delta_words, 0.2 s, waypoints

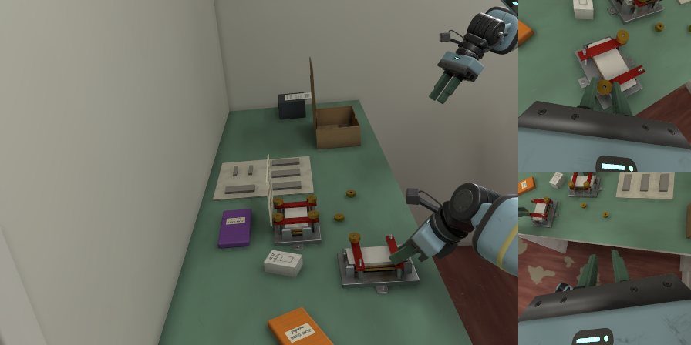R 442 438 1286, -62 76 -19, -30 0 95, 26. L 226 614 835, -52 73 43, 65 1 76, 26. Base. Camera 1506, -5 43 90, 99 11 0

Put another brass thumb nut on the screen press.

R right 0 L open 15 B500500500
